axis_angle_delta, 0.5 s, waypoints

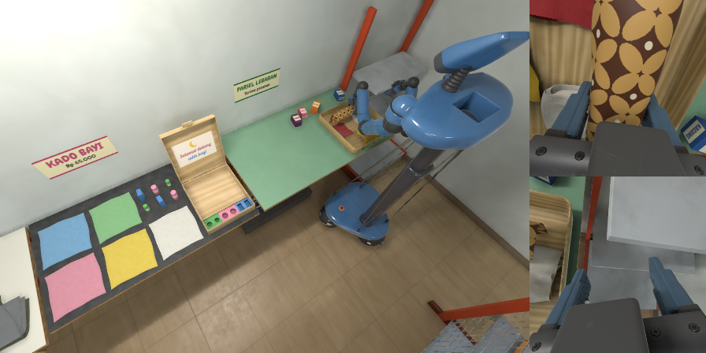R 468 -367 1086, 62 -17 -77, 21 -91 37, 74. L 537 -83 960, 4 0 -100, 100 0 4, 62. Base. Camera -338 1358 2323, 43 -33 -84, -54 -84 5

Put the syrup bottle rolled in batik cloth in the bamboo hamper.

right position: -0.1 0.0 0.0; rotation: -0.77 -0.37 0.52 0.4
left position: 0.0 0.0 -0.4; rotation: -0.17 0.99 -0.03 1.2; gripper: 5.6
base: 0.0 0.0 0.0
